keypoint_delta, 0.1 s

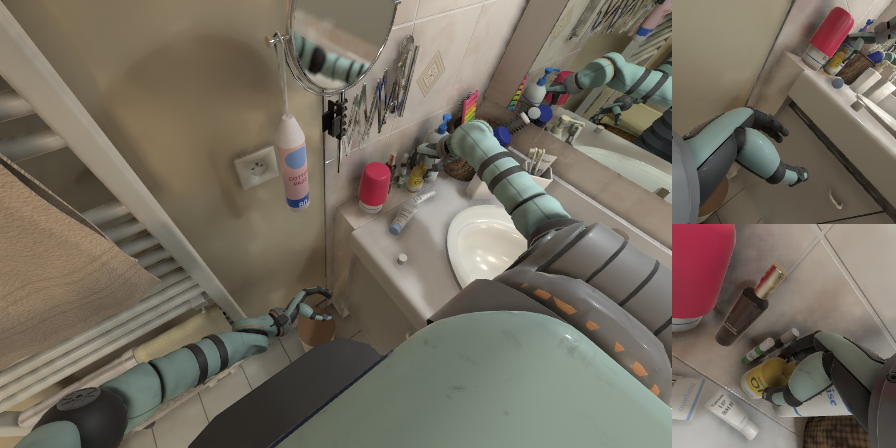R 255 567 593, 0 100 1, -47 0 88, 35, tips 12 14 104, 20 62 105, 5 61 105. L -2 693 239, 96 29 -3, 5 -25 -97, 50, tips 13 -8 105, 18 -71 106, 3 -70 105. Camera 1456, 2 82 58, 100 -2 0

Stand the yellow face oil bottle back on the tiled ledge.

R500500500502500495497500505t500498500i500503500m500504500 L500500500500499495500501504t500500500i500500500m500500500
